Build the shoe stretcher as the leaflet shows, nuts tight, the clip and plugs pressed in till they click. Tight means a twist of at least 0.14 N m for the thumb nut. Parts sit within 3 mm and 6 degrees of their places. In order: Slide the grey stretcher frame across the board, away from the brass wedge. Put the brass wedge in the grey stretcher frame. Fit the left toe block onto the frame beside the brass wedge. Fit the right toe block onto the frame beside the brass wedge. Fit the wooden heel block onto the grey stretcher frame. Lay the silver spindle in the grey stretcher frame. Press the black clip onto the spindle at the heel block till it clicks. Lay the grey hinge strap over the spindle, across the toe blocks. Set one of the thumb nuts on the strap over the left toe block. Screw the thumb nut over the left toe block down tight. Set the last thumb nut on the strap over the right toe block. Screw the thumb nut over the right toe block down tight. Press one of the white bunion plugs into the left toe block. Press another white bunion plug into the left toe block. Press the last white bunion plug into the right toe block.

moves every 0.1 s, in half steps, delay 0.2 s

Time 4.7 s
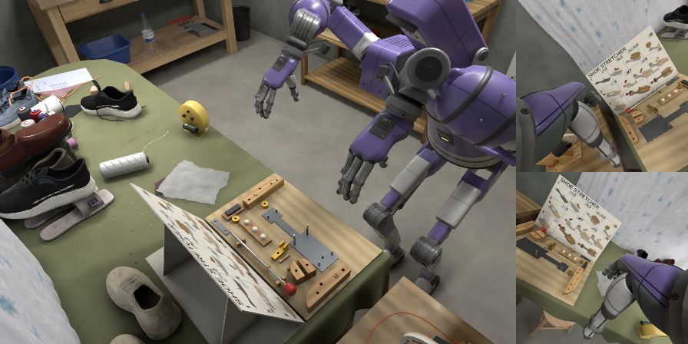C543 R502650480500600500420500440096t515488623i521606624m504606625r487607622e543614566 L539631383500600500579500561096t515512623i521394624m504394625r487393622e619616368

hold
R500496500 L500496500
R502484501e502486501 L502484501e488506499
R502470501e504468501 L501468502e481504501
R500456500e506454502 L502456501e480492505
R500446500e508446500 L502446501e479482508
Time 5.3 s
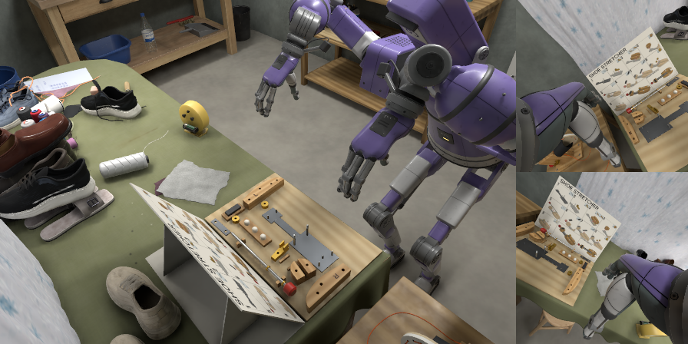C543 R502648480500600500420500440096t515488623i521606624m504606625r487607622e543613566 L539629383500600500580500561096t515512623i521394624m504394625r487393622e618616368

R501448502499500502500e508448500 L500448500e483478510
R500454500e508448502 L498454501e487474509
R500456500500500500500e506450500 L500456500498500501500e491472508
R498460499e504454499 L500460500e494472507
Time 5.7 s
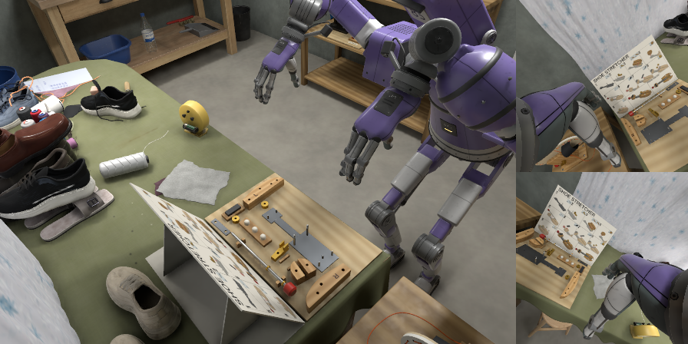C543 R502637480499600500420499440096t515488623i521606624m504606625r487607622e545603566 L539618383500600500579500561096t515512623i521394624m504394625r487393622e614613369

R500458500e504456499 L500460500500500500500e491472508
R500460500e504456499 L500460500e491474508
R500458500e504454499 L500458500e491472508
R500460500e504454499 L498460499e491472508
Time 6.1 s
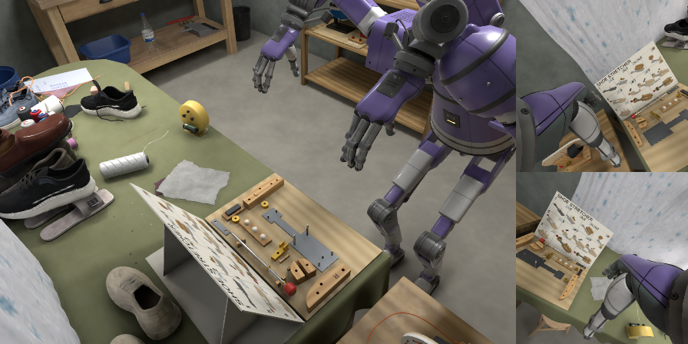C543 R502629480500600500420499440096t515488623i521606624m504606625r487607622e546593566 L539609383499600500579501561096t515512623i521394624m504394625r487393622e613607371

R498460499e502456499 L498460499e491472508
R498460499e502456499 L501460498e489474509
R500460500e502456499 L500462500e489476509
R500470500e500458500 L498472499e490484507
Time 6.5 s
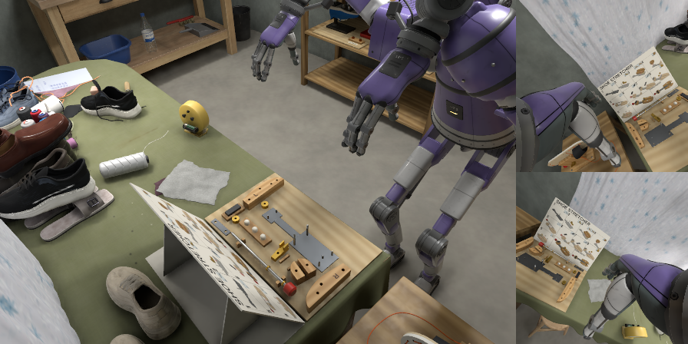C543 R502620480500600500420499440096t515488623i521606624m504606625r487607622e546583566 L539601383500600500579501561096t515512623i521394624m504394625r487393622e611601372

R499484498e498472499 L498486499e488496507
R499498498501500498500 L498498499e488506505
L498502499501500498500
hold
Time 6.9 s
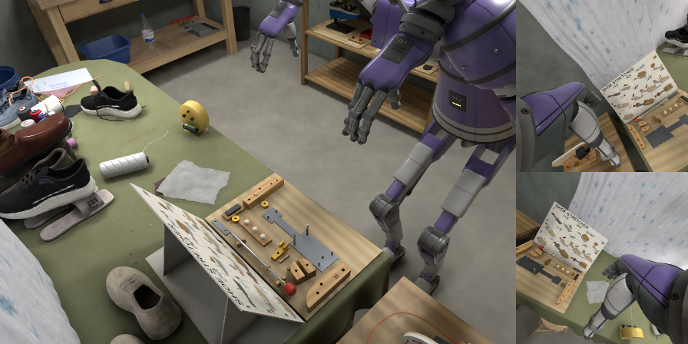C543 R502615480500600500420500440096t515488623i521606624m504606625r487607622e547575566 L539596383499600500580501561096t515512623i521394624m504394625r487393622e609598374

L502496501
hold
B502498503
B509492510
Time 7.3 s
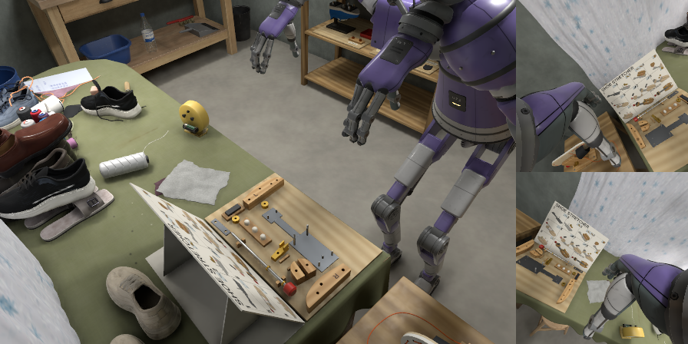C543 R502615480500600500420500440096t515488623i521606624m504606625r487607622e546575565 L539596383500600500579500561096t515512623i521394624m504394625r487393622e608599374

R498500501 B518484521
B527476530
B533471537
B534470538
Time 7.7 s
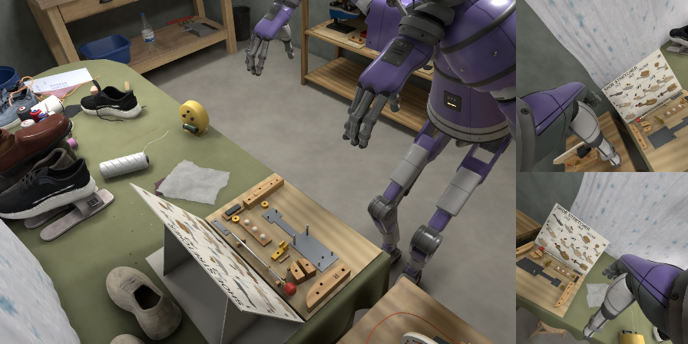C543 R497615475500600500423500436096t515488623i521606624m504606625r487607622e540575563 L537596379500600500577500564096t515512623i521394624m504394625r487393622e606599374

B533472537
B528476531
B519483522
B509492511
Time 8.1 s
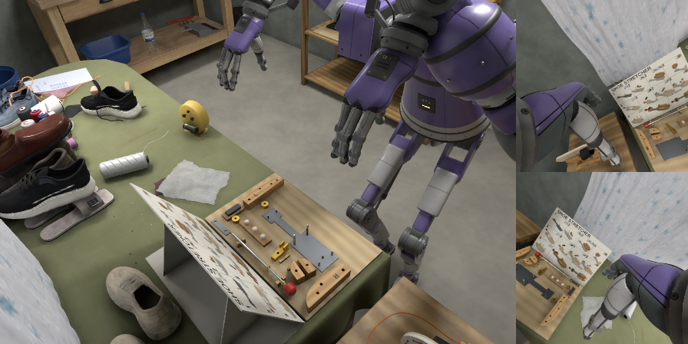C543 R478616459500600500431500428096t515488623i521606624m504606625r487607622e509575551 L530596369500600500569500572096t515512623i521394624m504394625r487393622e599599372

hold
hold
hold
hold
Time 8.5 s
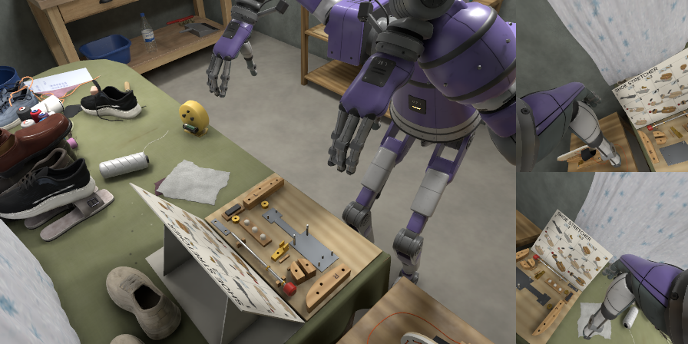C543 R476615457500600500432500427096t515488623i521606624m504606625r487607622e505575549 L529596367500600500568500574096t515512623i521394624m504394625r487393622e598599371

hold
hold
hold
hold
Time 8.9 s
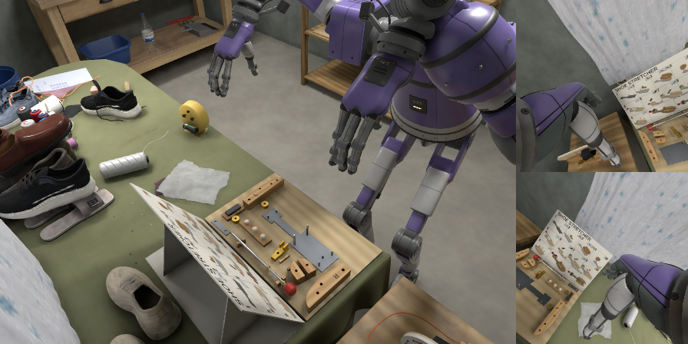C543 R476615457500600500432500427096t515488623i521606624m504606625r487607622e505575549 L529596367500600500568500574096t515512623i521394624m504394625r487393622e599599371

Ri498500500m500487500r500495501
Ri496500500m500461491r500472499
Ri495500500m501444468r501440477
Rm502454454r502442452
Ri498500500m502478460r505468452
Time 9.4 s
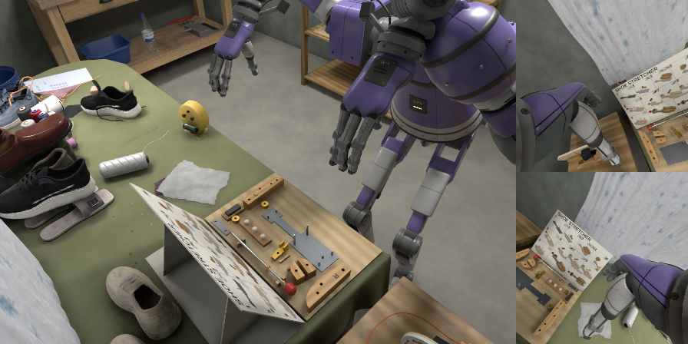C543 R476615457500600500432500427094t515488623i519606624m504589624r487597623e505575549 L529596367500600500568500574096t515512623i521394624m504394625r487393622e599599371

Rr502493468
Rr500499488
Rr500499495
Rr500500498
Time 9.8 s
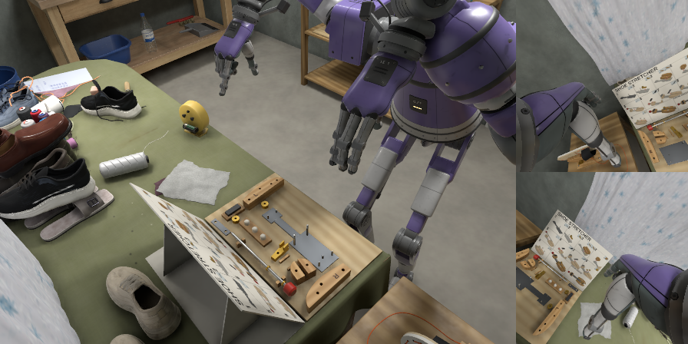C543 R476615457500600500432500427072t515488623i516605624m506544575r490541569e505575549 L529596367500600500568500574096t515512623i521394624m504394625r487393622e599599371

R498504501
R490508505499502498500
R482516511495506496500
R475524516493508494500
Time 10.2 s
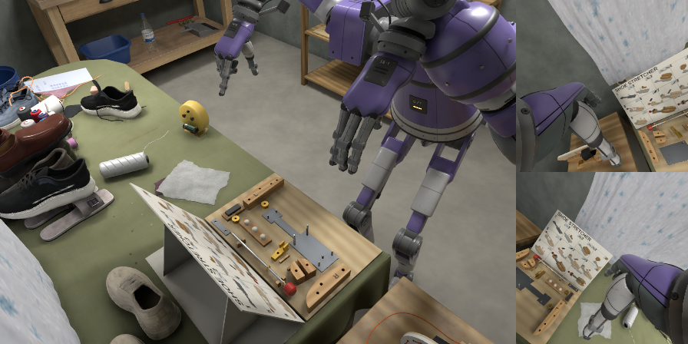C543 R476615457500600500432500427072t515488623i515606624m506544575r490540566e505575549 L529596367500600500568500574096t515512623i521394624m504394625r487393622e599599371

R470534518492510491500
R465544519493510490500
R465556519491510489500
R466570517489512486500
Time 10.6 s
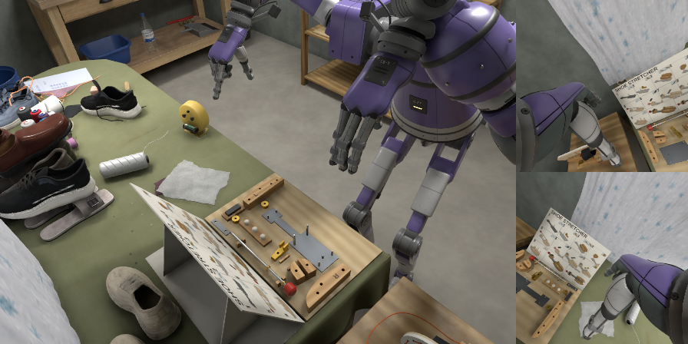C543 R471621460506600495428500431072t515488623i515606624m506544575r490540566e502585553 L529596367500600500568500574096t515512623i521394624m504394625r487393622e599599371

R469582512490512485500e480600513
R474594505490510483500
R483602493490508483500
R497610480492506483500e486622483
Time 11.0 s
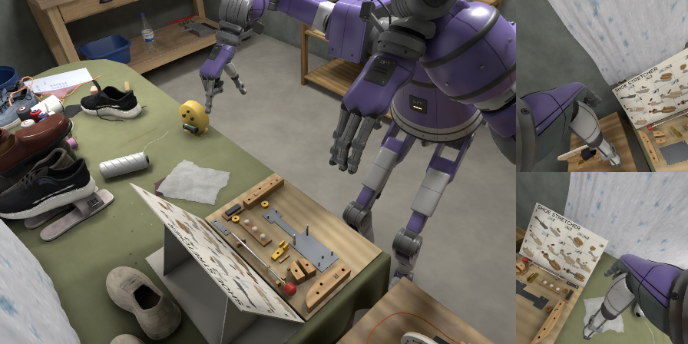C543 R464636463515598487423503437072t515488623i515606624m506544575r490540566e498605555 L529596368500600500568500574096t515512623i521394624m504394625r487393622e599599371

R511616470495504482500e489626472
R524614455498500485500e493626458
R535616446503498488500e498624443
R546602434508496494500e502614430
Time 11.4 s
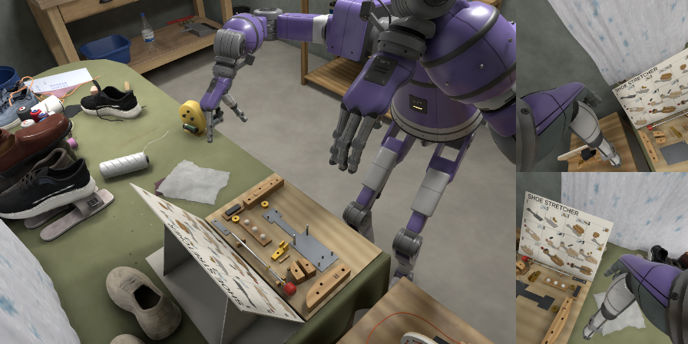C543 R465659458527594481421511439072t515488623i515606624m506544575r490540566e496631550 L529596368500600500568500574096t515512623i521394624m504394625r487393622e599599371

R557594427511494497500e504606416
R563576420516494503500e507596404
R566558415516494509500e510584393
R565534413514494515500e514568389
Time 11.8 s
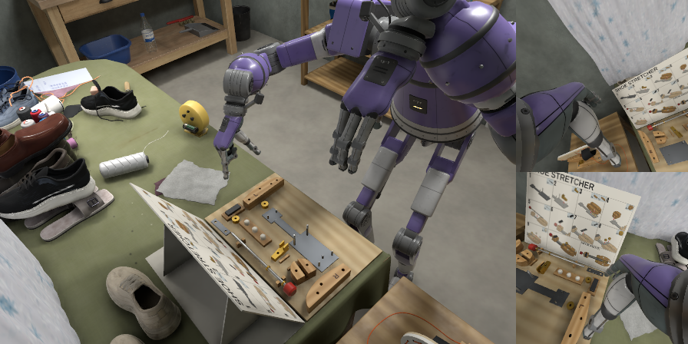C543 R473678447532594487424517438072t515488623i515606624m506544575r490540566e496648539 L529596368500600500568500574096t515512623i521394624m504394625r487393622e599599371

R567518413512494516500e517556386
R569500414510496517500e521542385
R568484418506498521500e522530388
R563474427505498520500e523518400
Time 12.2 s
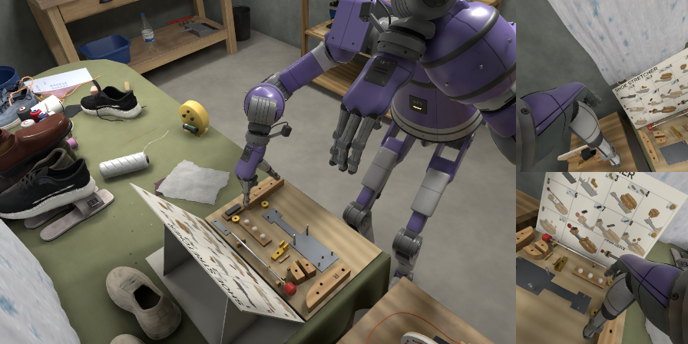C543 R486687429525597498425518436072t515488623i515606624m506544575r490540566e499663516 L529596367500600500568500574096t515512623i521394624m504394625r487393622e599599371

R563470435503498520500e526512405
R556466443499500516500e524506417
R549466454497502516500e522502431
R539468466498502514500e518498445
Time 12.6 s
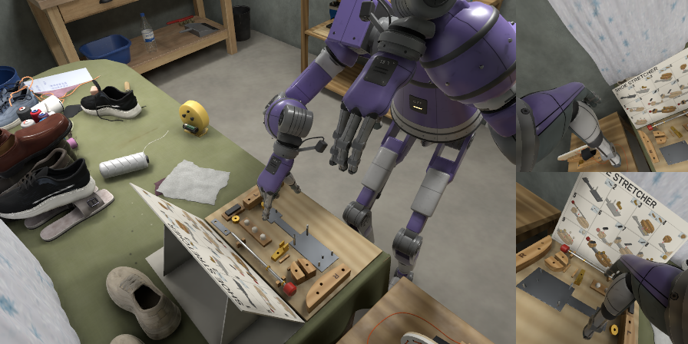C543 R499682414511599502424510436072t515488623i515606624m506544575r490540566e504667495 L529596367500600500568500574096t515512623i521394624m504394625r487393622e599599371

R533474474497500510500e516498459
R524482482498500506500
R511492491
hold
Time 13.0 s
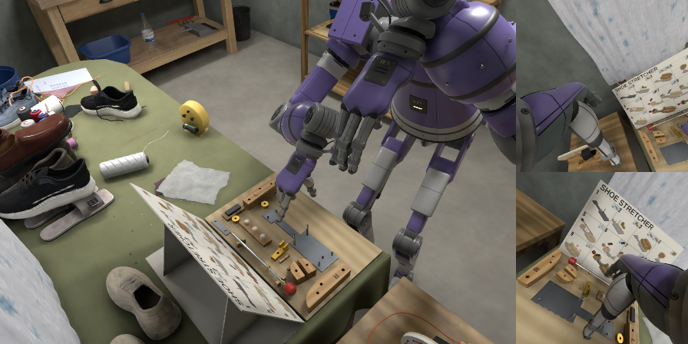C543 R508676406501600500423501437072t515488623i515606624m506544575r490540566e508667483 L529596367500600500568500574096t515512623i521394624m504394625r487393622e599599371

R500500500
hold
hold
R500518500t500504501i500497501
R500538500t500509502i500491502
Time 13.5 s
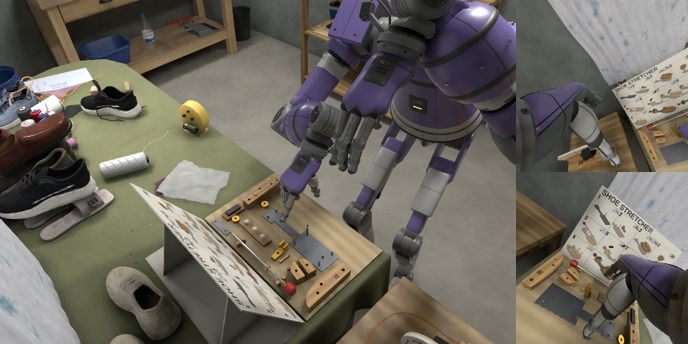C543 R509675405500600500423500437072t515488623i515606624m506544575r490540566e509667481 L529596367500600500568500574096t515512623i521394624m504394625r487393622e599599371

R500560500499500502500t500511501i500489501
R502568501t500513500i500488500
R501566502t500510500i500490500
R500550500t500504500
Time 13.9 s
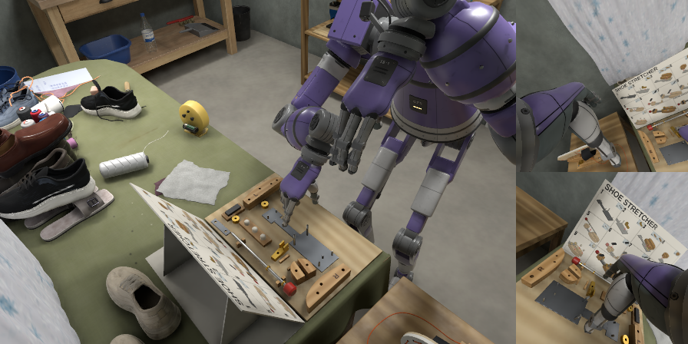C543 R509681405500600500423500437059t515496625i515597626m506544575r490540566e510670484 L529596367500600500568500574096t515512623i521394624m504394625r487393622e599599371

R500530500t501522499i501477499m500500497r500500498
Rt500505500i500495500m500499500r500500499
Rt501521498i501482498m500499498r500500498
Rt499491500i499511500m500500501r500500501
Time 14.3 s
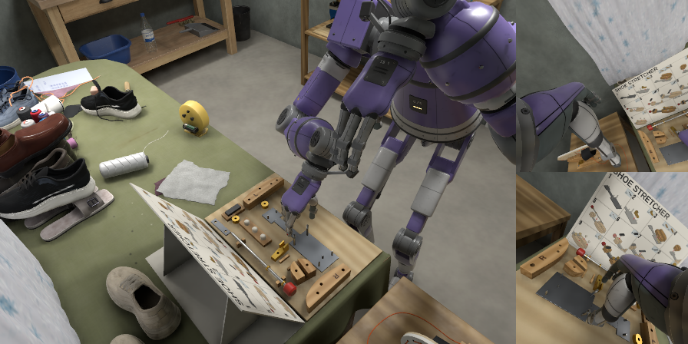C543 R509692405500600500423500437040t515509625i516582626m506544574r490540566e512673488 L529596367500600500568500574096t515512623i521394624m504394625r487393622e599599371

hold
hold
hold
hold
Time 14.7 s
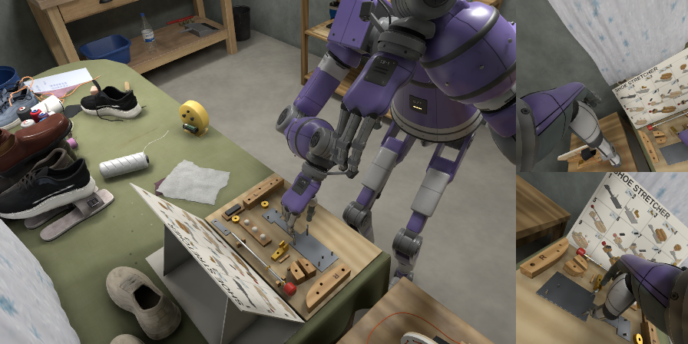C543 R509692405500600500423500437035t515513625i515582626m506544573r490540566e512674489 L529596367500600500568500574096t515512623i521394624m504394625r487393622e599599371

R498514499
R498528499501500498500
R500536500
R500532500t500503500i500497500
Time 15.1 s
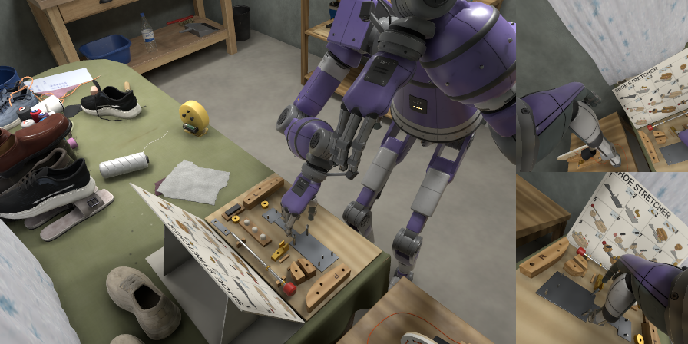C543 R509694405500600500423500437042t515507625i515586625m506544574r490540566e513674489 L529596367500600500568500574096t515512623i521394624m504394625r487393622e599599371

R500522500t500505500i500495500
R500512500i500495500
Rt500504500i500495500
Rt500498500i500495500
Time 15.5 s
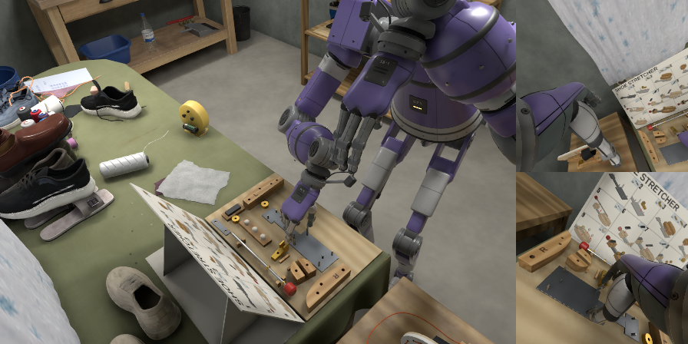C543 R509699405500600500423500437038t515510625i515582625m506544574r490540566e514675491 L529596367500600500568500574096t515512623i521394624m504394625r487393622e599599371

Ri500495500
Ri500495500
Rt500502500i500498500
Rt501509499i501493499m500500499r500500498
Rt501514499i501488498m500500497r500500497
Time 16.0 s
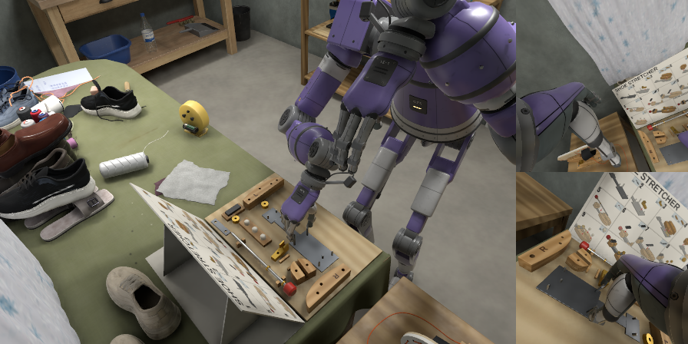C543 R509700405500600500423500437035t515510625i515577626m506544574r490540566e514676491 L529596367500600500568500574096t515512623i521394624m504394625r487393622e599599371

Rt501514499i501486498
R504500501t501515498i501484497m500500497r500500497
R520500510500504500500t501515498i502484497m500500497r500500497e501502502
R538500519500506500500m500500497
R549498525500508500500m500500497r500500497
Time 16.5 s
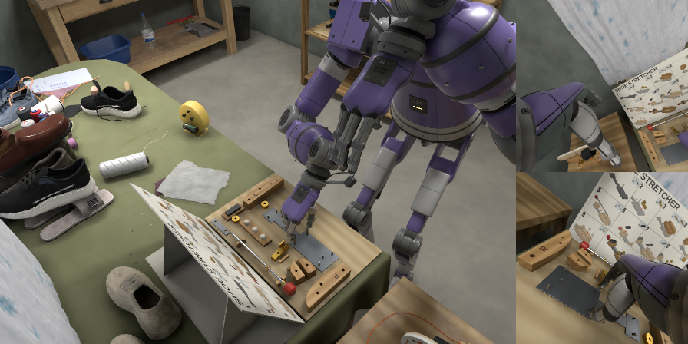C543 R510700405500600500422500437032t515513624i514576625m506544570r490541562e514676491 L529596367500600500568500574096t515512623i521394624m504394625r487393622e599599371

R547498524500506500500
R529500515500504500500m500500497r500501497
R513500506
Rm500500497r500501498
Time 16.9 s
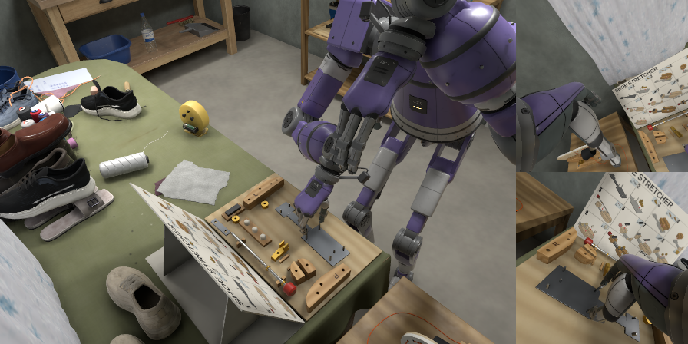C543 R518700410500600500420500440032t515513624i515576625m506544567r490541559e517678492 L529596367500600500568500574096t515512623i521394624m504394625r487393622e599599371

hold
Rt501511499i501488498r500501499
R500498500t500504500i500496500m500500501r500500501
R500496500t500499500i500501500
Rt500499500i500501500
Rt500498500i500502500
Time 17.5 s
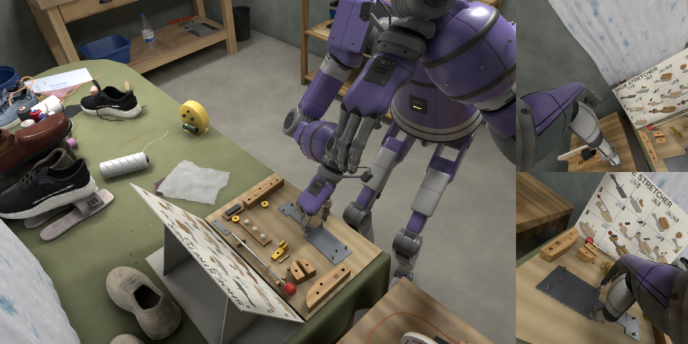C543 R519700410500600500419500441033t515512624i515576625m506544564r490542556e518678492 L529596367500600500568500574096t515512623i521394624m504394625r487393622e599599371

Rt500498500i500502500
R500496500t500495500i500507500m500500502r500499501
R500478500i500508500m500499505r500499504
R495460496t501500500i500504500m500500506r500499506
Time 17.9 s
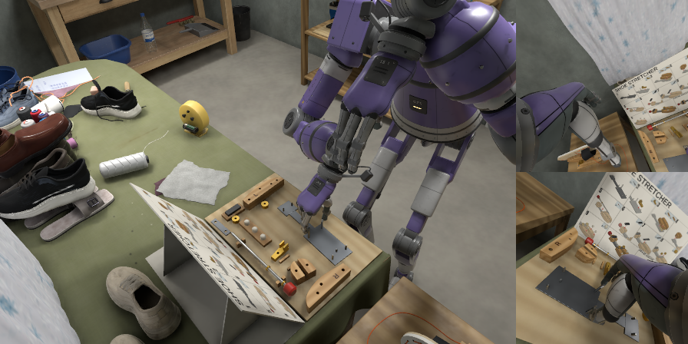C543 R519699410500600500419500441037t514509624i515579625m506544565r490542558e518678492 L529596367500600500568500574096t515512623i521394624m504394625r487393622e599599371

R466460480500494500500t501500500i500503500m500500506r500499506
R435476460502486501500m500500504
R411496447502482501500m500500503r500500502e459464484
R404510443500482500500r500500501e462464487
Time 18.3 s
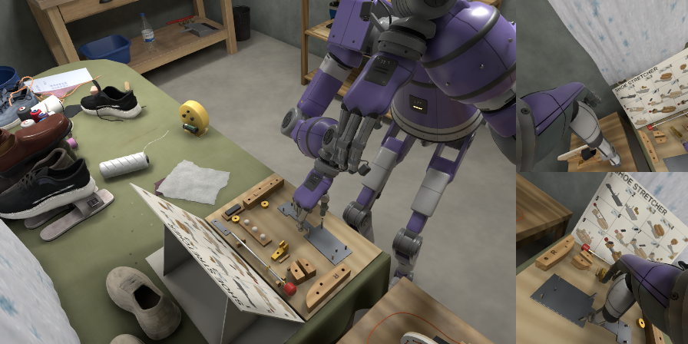C543 R515692407500600500421500439042t515507624i515586626m506543572r490540564e516676489 L529596367500600500568500574096t515512623i521394624m504394625r487393622e599599371

R413518448498484499500r500500501
R435522460498486499500
R461516476
hold
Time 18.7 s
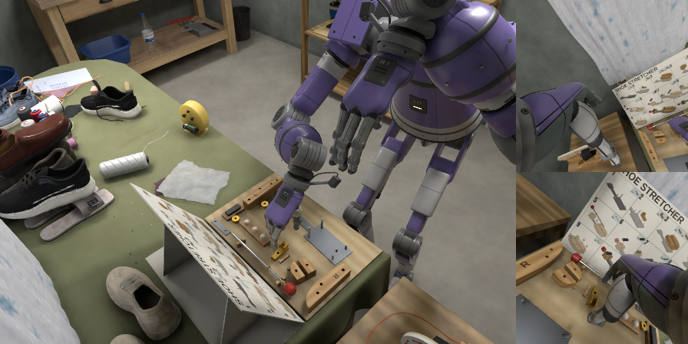C543 R496695396500600501430501429043t515507624i515586626m506544574r490540566e508669485 L529596367500600500568500574096t515512623i521394624m504394625r487393622e599599371

hold
hold
hold
hold
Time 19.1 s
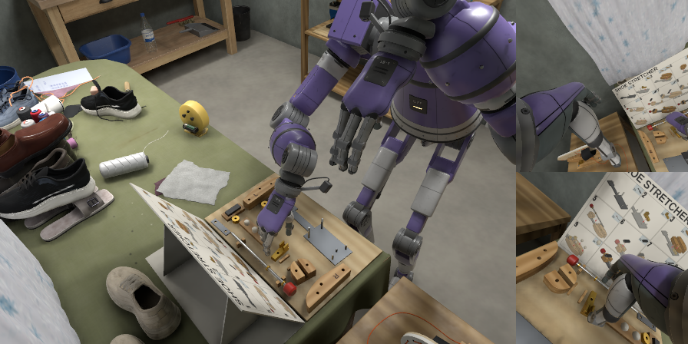C543 R494696395500600500431500428043t515507624i515586626m506544574r490540566e508669485 L529596367500600500568500574096t515512623i521394624m504394625r487393622e599599371

R499522502500498500500t499503500i500498500
R499542502500496500500t500511500i501490500m500500498r500500499
R500552500t500504500i500497500m499500500r500501500
R500546500t501512499i501489499m500500498r500501498
R500532500t500498500i500498500m500500501r500500501
